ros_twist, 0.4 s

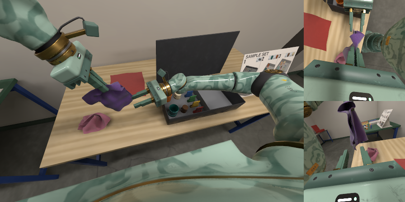R 374 -8 256, -15 98 -11, 99 15 0, 36. L 374 79 365, 0 -34 -94, -100 2 0, 4. Base. Head -14 55. Camera 122 -17 605, 56 -14 -82, -24 -97 0

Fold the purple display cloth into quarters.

right_twist: {linear: {x: -0.005, y: 0.036, z: -0.004}, angular: {x: 0.00, y: 0.00, z: 0.00}}
right_gripper: {position: 0.036}
left_twist: {linear: {x: 0.000, y: 0.000, z: 0.000}, angular: {x: 0.00, y: 0.00, z: 0.00}}
left_gripper: {position: 0.000}
cmd_vel: {linear: {x: 0.000, y: 0.000}, angular: {z: 0.000}}
head: {pan: 0.00, tilt: 0.00}
